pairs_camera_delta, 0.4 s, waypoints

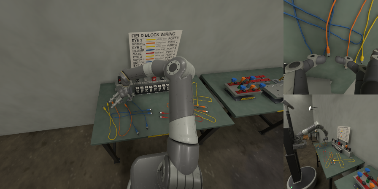R -145 61 953, -13 69 71, -89 24 -39, 25, tips 0 -25 158, 30 125 157, 0 23 160, -30 125 157. Base. Head -8 47. Camera 815, 0 -68 -73

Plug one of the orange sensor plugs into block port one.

position x=-1 y=-5 z=+4 rotation rx=+0.5 ry=-1.7 rz=-1.8 grip=-1 thumb thumb_x=+0 thumb_y=+0 thumb_z=+0 index index_x=+0 index_y=+0 index_z=+0 middle middle_x=+0 middle_y=+0 middle_z=+0 ring ring_x=+0 ring_y=+1 ring_z=-1 | base forward=+0 left=+0 turn_left=+0.0
